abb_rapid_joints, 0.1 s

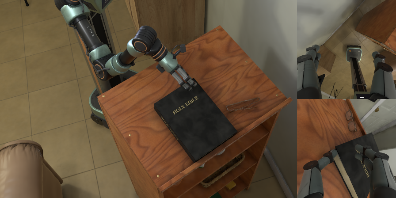R joints 44 22 101 -154 100 -129, 669 -334 1172, 69 6 -72, 53 -72 45, 44, tips 0 -32 146, 12 29 146, -12 29 146. L joints 112 0 2 0 -114 90, 660 237 1306, 0 0 -100, 0 -100 0, 126, tips 0 75 145, 12 -74 147, -12 -74 147. Torso joints 743. Camera 1000 -1009 2176, -35 44 -82, 87 49 -11
T_ROB_R: MoveAbsJ [44.2,22.4,101.5,-153.7,100.4,-128.8], vmax, fine, tool0;
T_ROB_R: g_MoveTo 43.9;
T_ROB_R: Set_thumb [0.0,-32.1,145.6];
T_ROB_R: Set_index [11.5,28.7,146.4];
T_ROB_R: Set_middle [-11.5,29.0,146.4];
T_ROB_L: MoveAbsJ [112.4,0.0,1.6,-0.1,-114.1,90.0], vmax, fine, tool0;
T_ROB_L: g_MoveTo 126.1;
T_ROB_L: Set_thumb [0.0,75.1,145.4];
T_ROB_L: Set_index [11.5,-74.1,146.5];
T_ROB_L: Set_middle [-11.5,-74.1,146.5];
Set_torso [742.8];

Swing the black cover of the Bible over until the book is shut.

T_ROB_R: MoveAbsJ [43.2,23.0,103.6,-153.0,101.3,-127.8], vmax, fine, tool0;
T_ROB_R: g_MoveTo 44.0;
T_ROB_R: Set_thumb [0.0,-32.5,145.7];
T_ROB_R: Set_index [11.5,28.5,146.5];
T_ROB_R: Set_middle [-11.5,29.2,146.5];
T_ROB_L: MoveAbsJ [112.3,0.0,1.9,-0.1,-114.2,90.0], vmax, fine, tool0;
